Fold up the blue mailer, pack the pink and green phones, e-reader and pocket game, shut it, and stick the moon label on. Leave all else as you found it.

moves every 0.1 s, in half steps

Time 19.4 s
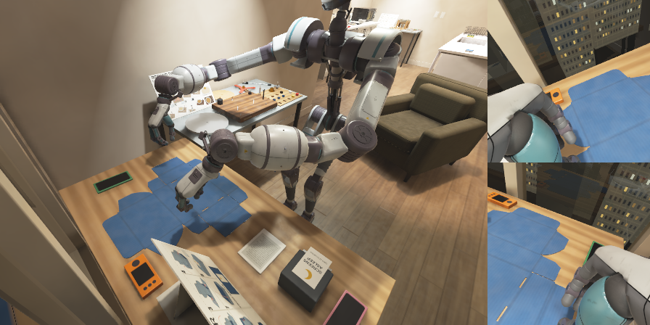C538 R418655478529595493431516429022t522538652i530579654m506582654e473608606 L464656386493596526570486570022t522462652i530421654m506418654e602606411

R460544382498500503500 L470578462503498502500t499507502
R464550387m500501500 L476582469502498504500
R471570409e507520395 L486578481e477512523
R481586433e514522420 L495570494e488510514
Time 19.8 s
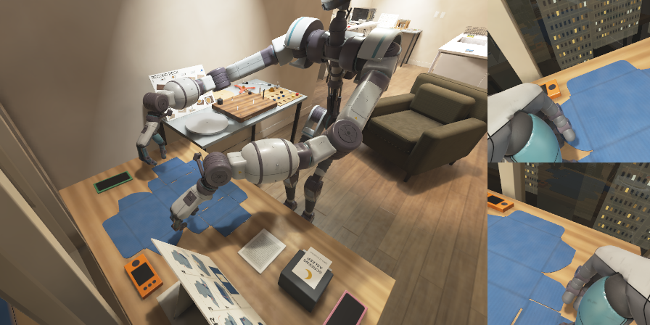C538 R412666459529595493432516429030t522533653i530583655m506583655e473613579 L460670381491595528569485570029t521467653i530417655m506417655e593608418

R489582466e515526454 L500556500499500502500
R498566489e513524482 L501546503
R498538503e508514498 L502524501
hold
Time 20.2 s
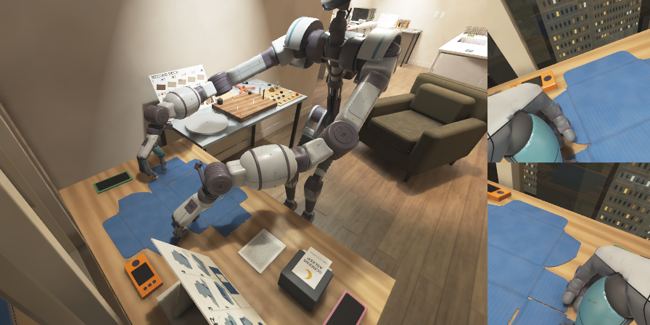C538 R410679455528596492431515429030t522533653i530583655m506583655e476617572 L459680381491596528570486570029t521467653i530417655m506417655e592611420

hold
hold
hold
R498500499 L498500499
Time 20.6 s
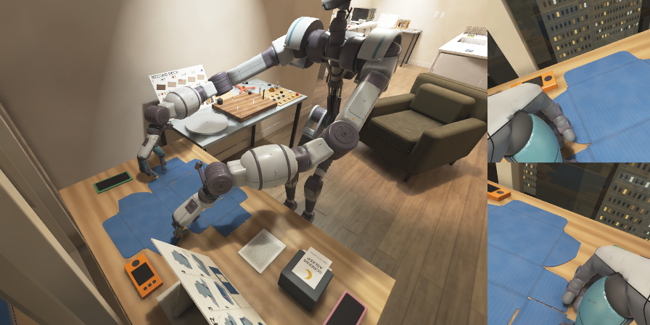C538 R410679455528596492431514429030t522533653i530583655m506583655e476617572 L460680381491596528570486570029t521467653i530417655m506417655e592611420

R498504499 L497504501
R500508500 L498510503
R500514500 L499516504
R499516502 L498520503
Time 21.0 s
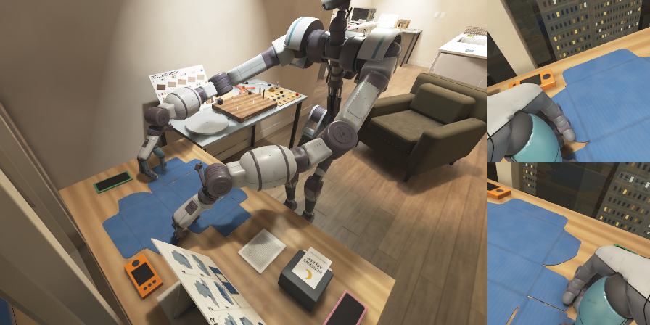C538 R410681454528596492431514429030t522533653i530583655m506583655e476618572 L459682381491596528570486571029t521467653i530417655m506417655e591611421

R499516502 L497516505
R499516502498502499500 L498512503
R500514500 L501510503
R502512501500500500500 L501508503m500498501
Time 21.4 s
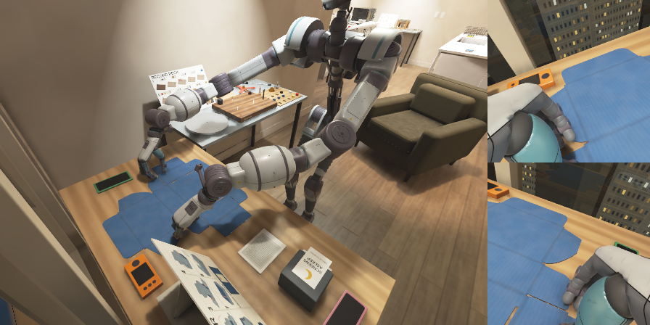C538 R410683454528596491430514430030t522533653i530583655m506583654e477619571 L459683382490596528570487571029t521467653i530417655m506418654e591612422

hold
Lm500498501
Rm500501501 Lm500497502
Rm500502501
Lm499497502
Rm499502502
R500508500 Lm499496502
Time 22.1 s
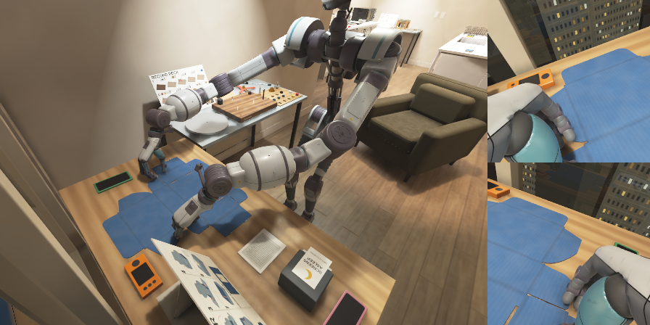C538 R410683455527596491430513429030t522533653i530583655m506583654e477619572 L459683382490596527570487571029t521467653i530417655m505418654e591612422

R506508502 L505508503501498498500m500496502
R519508501 L514508512
R530508506502500497500m500502502 L526510523m500497502
R537506513 L536510532
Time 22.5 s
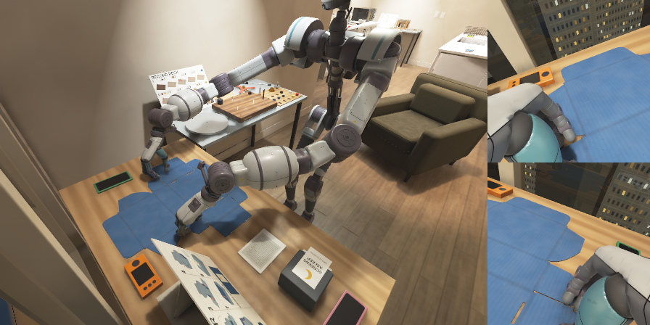C538 R413683455527596491430513429030t522533653i530583655m505583654e477620574 L461683384490596527569487571031t521467653i530417655m506415655e595614420

R539504525 L541508536
R542504534 L543508537m500500501
R544504538 L547508535m500501501
R547504535 L548506529m500502500
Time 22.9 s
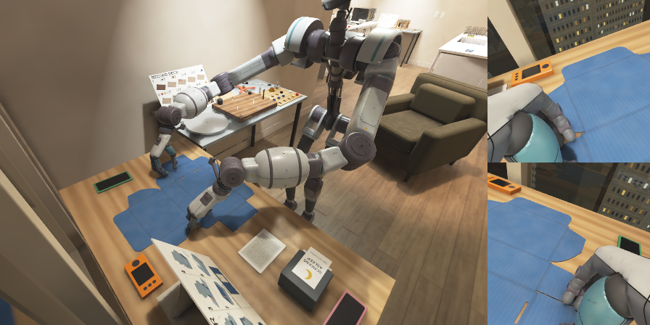C538 R423682462527596491430513429031t522533653i530583655m506585656e478621585 L471682392490596526569488571031t521467653i530417655m506414656e608619415

R551502528 L553506522
R555500519m500499500 L555508516m500502500
R556500514 L556508514m500502500
R557498513m501499499 L557508515m500501500
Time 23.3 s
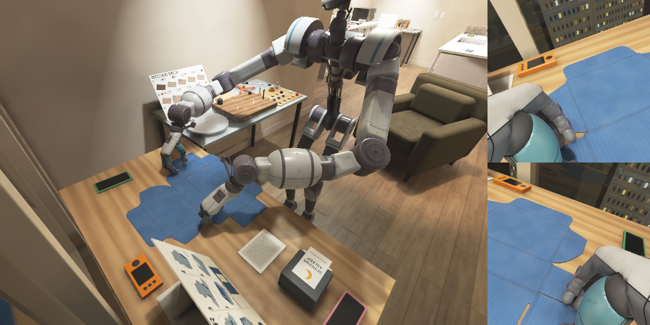C538 R434682466528596492430514429031t522533653i530583655m505584656e479623595 L482683395490596527569487571030t521467653i530417655m506417655e620622412

R556500514 L557510515
R556502514m500499499 L557510515
R559508514 L557510515
R559508514 L557510515m499500500
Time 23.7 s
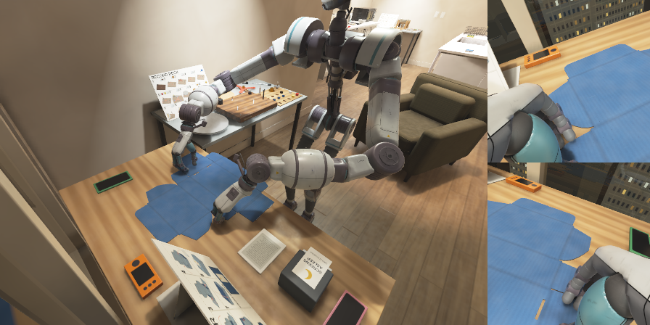C538 R446682469528596492430514429030t522533653i530583655m506583654e481624602 L494683398490596527569487571030t521467653i530417655m506417655e632624409

R558510511 L556510510
R558506504 L557512505
R556502497 L558512497
R554498489m500502501 L557514491m500499501
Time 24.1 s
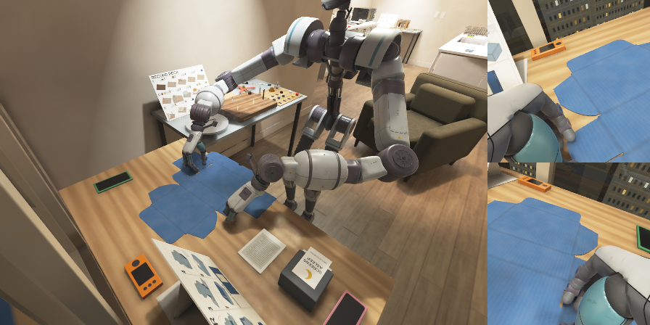C538 R458682469528596492431514429030t522533653i530583655m506582654e483625606 L505683399490596527569487571029t521467653i530417655m506419653e644625408

R555498484m500502501 L556514485m500498501
R554498482 L556514485m500496502
R554500482 L558516487
R556504483m500499500 L558516487502500497500m499495503
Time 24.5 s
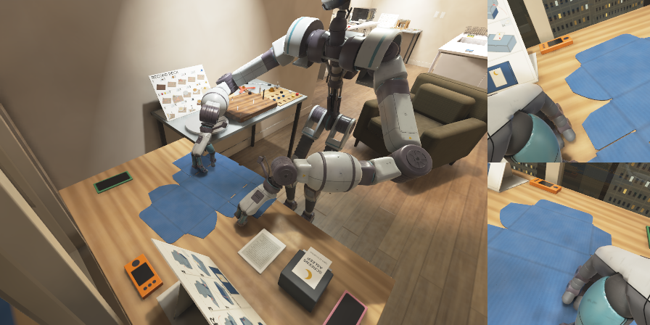C538 R469682466528596492431515429030t522533653i530583655m506584655e484628604 L516683396490596527569488571028t521467653i530417655m506420653e654624406

R544506486 L548518487m499494503
R520504492 L527518492
Lm499493503
Rm500501500 Lm499493504
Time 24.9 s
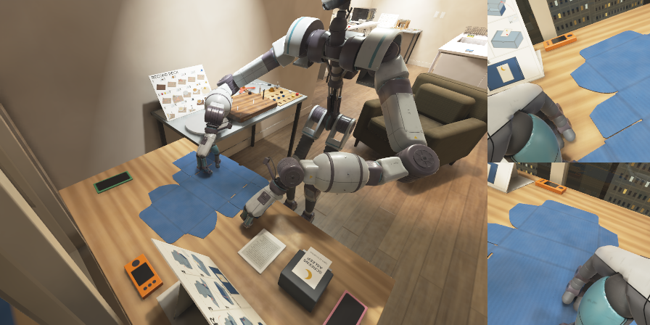C538 R474682465528596492431514429030t522533653i530583655m506582654e485630603 L520683395490596527569487571029t521467653i530417655m506419653e659624406

Lm499492504
R488490499 L506508499m499491504
R466470501502498501500 L506492499
R437464503503496502500 L500482493m498491504
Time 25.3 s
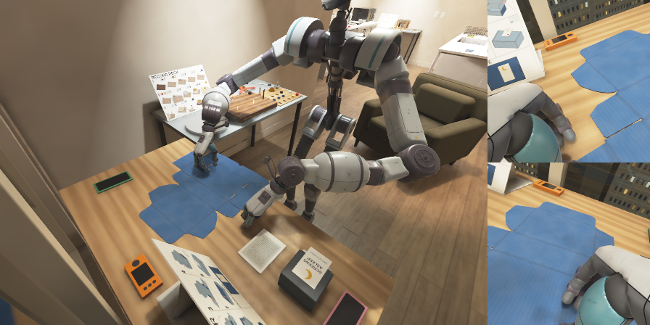C538 R469678465528596493431514429030t522533653i530583655m506583654e484629603 L520682394491596527569486571032t521467653i530417655m505413656e660623406

R419480505502494504500 L490478483503498499500
R408498510502492504500 L483484476m500503499
R403502511504492505500 L481492472501496498500m501506498
R403500511504494505500 L477496470501496498500m501506498e472490495
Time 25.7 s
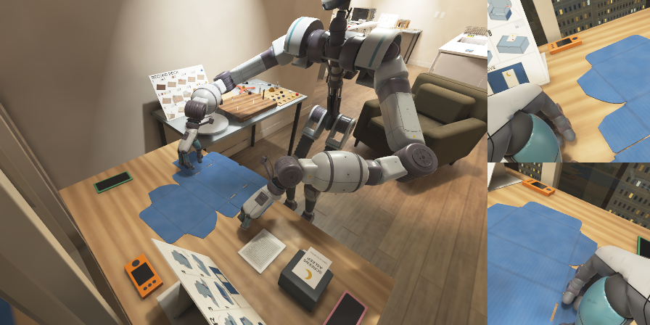C538 R449677467525597497435514425030t522533653i530583655m506583654e481624601 L517679389491596528567485572031t521467653i530417655m505415656e656622405

R405502507504494505500 L478500468501496498500
R422510507504494505500 L481500465
R453524504 L479500466500496500500
R482526502e499500494 L483500476
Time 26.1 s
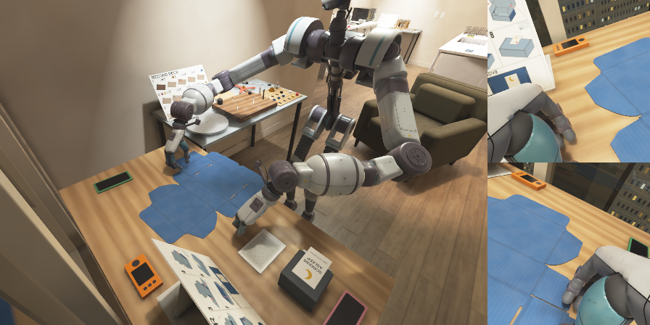C538 R436680468523597500437515424030t522533653i530583655m506583654e479622596 L512679382491595529566484574030t521467653i530417655m505417655e650620404

R494516501 L491500489
hold
L502500501
hold
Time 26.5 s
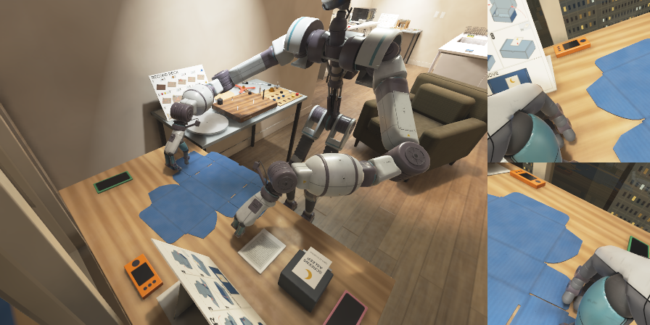C538 R435681468523597499437514424030t522533653i530583655m506583654e479621596 L512679382491595528565484574030t521467653i530417655m505417655e649620404

hold
R500502500
R499502502 L499502502
hold
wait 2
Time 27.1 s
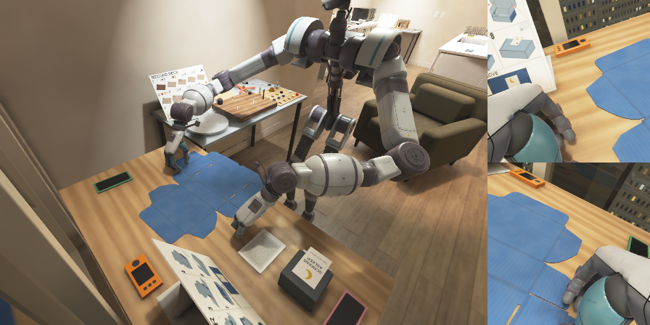C538 R435681469523597499437514424030t522533653i530583655m506583654e479621596 L511679382491596528565484574030t521467653i530417655m505417655e649620404

R500506500
R503512499
R503516499
R503516499
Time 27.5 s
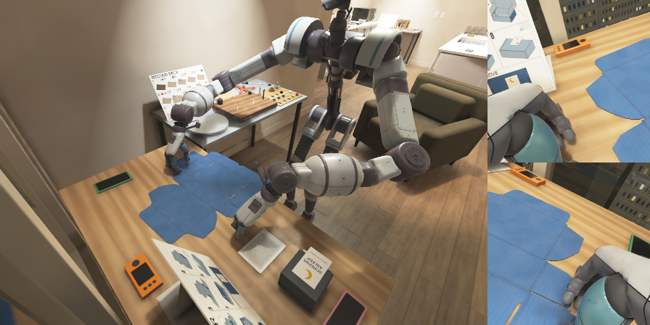C538 R435683469523597499437514424030t522533653i530583655m506583654e479622596 L511679382491596528565484574030t521467653i530417655m505417655e649620404

R500514500
R502514501
R502510501
Ri500502501
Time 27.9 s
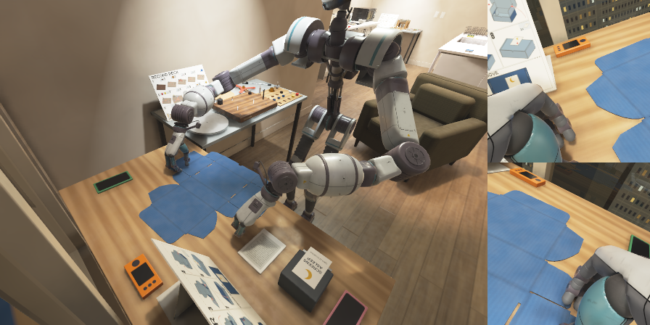C538 R435683468522598499437513424029t522533653i530582654m506582654e479623596 L512679382491595528565484574030t521467653i530417655m505417655e649620404

Rm500502501
hold
hold
R494492505509498501500i500503501
R488486511518496505500m500503502
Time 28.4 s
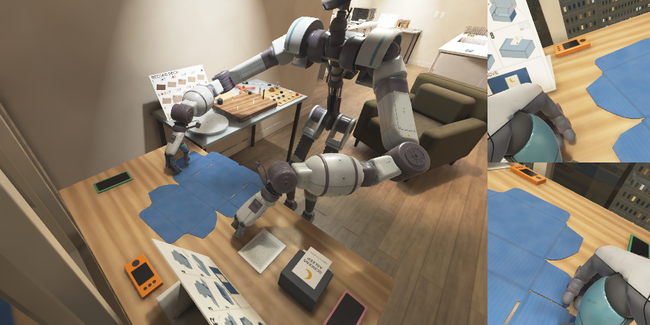C538 R434682469521598503437516424031t522533653i530584655m506584655e479622596 L512679382491596528565484574030t521467653i530417655m505417655e649621404

R486486510524494507500m500501501
R491494506526494508500i500499500m500499500
R491496503528494509500i500499499 L500500500
R489498505526494511500m500499499
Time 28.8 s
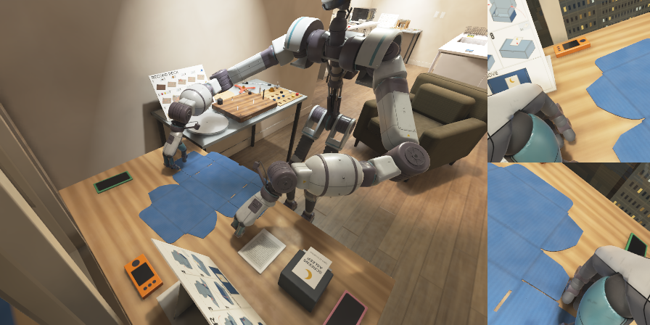C538 R432681472515597522439526425030t522533653i530583655m506584655e476618589 L511679382491596528565484574030t521467653i530417655m505417655e649620404

R493498503517496507500
hold
hold
hold
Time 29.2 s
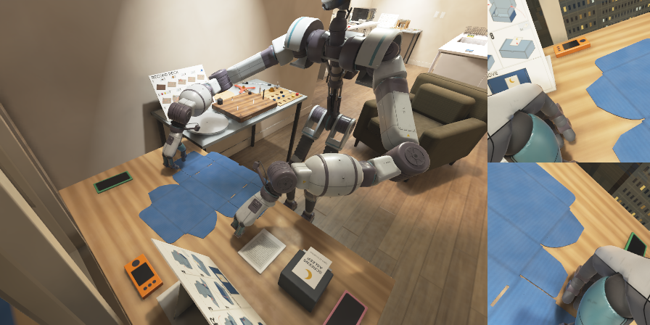C538 R431681472512596527440528426030t522533653i530584654m506583654e476617586 L511679382491596528566484574030t521467653i530417655m505417655e649620404

hold
hold
R501502498
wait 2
R501500498
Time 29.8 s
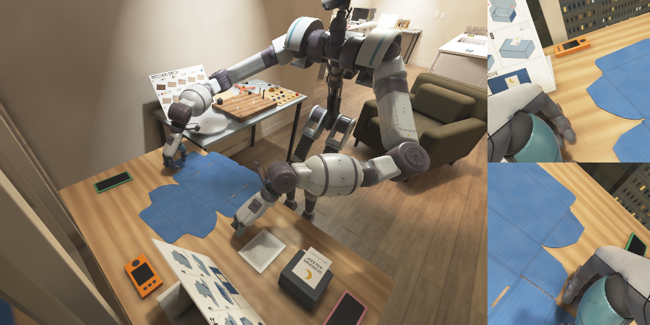C538 R431681472512596527440528426030t522533653i530584654m506583654e476617586 L511679382491596528565484574030t521467653i530417655m505417655e649620404

hold
hold
R500504500
R500510500
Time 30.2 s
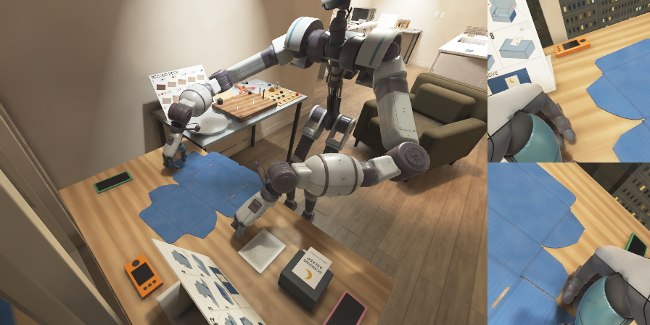C538 R431682472512596526440528426030t522533653i530584654m506583654e476617586 L511679382491596528565484574030t521467653i530417655m505417655e649620404

R500514500
R500514500
R503512499497500501500
R502512501
